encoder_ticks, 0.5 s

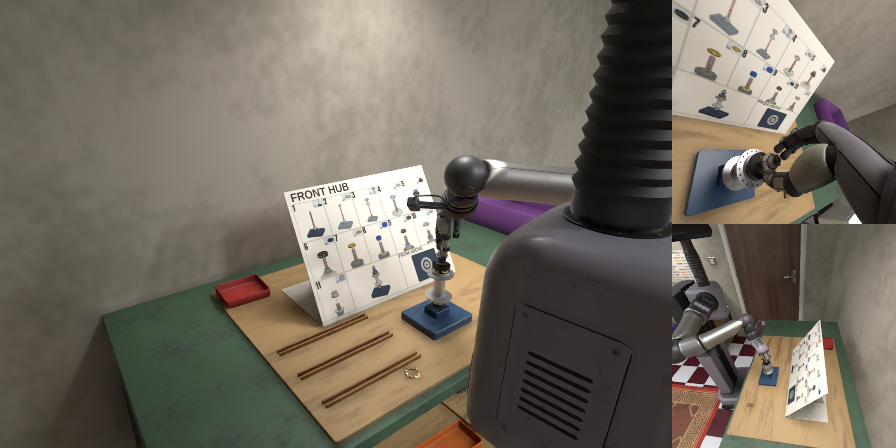R joints 138 97 44 132 -129 -93 87, 394 -356 184, -1 1 -100, 61 -79 -1, 24, tips 12 21 104, 19 57 105, 5 58 105, -8 34 55. Torso joints 843. Base. Camera -15 343 549, 67 -65 -37, -70 -72 -1
3615,3150,2546,3545,578,990,3035,24,12,21,104,19,57,105,5,58,105,-8,34,55,843,0,0,2048

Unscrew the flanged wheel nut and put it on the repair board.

3573,2909,2513,3429,774,855,3539,24,12,21,104,19,57,105,5,58,105,-8,34,55,843,0,0,2048
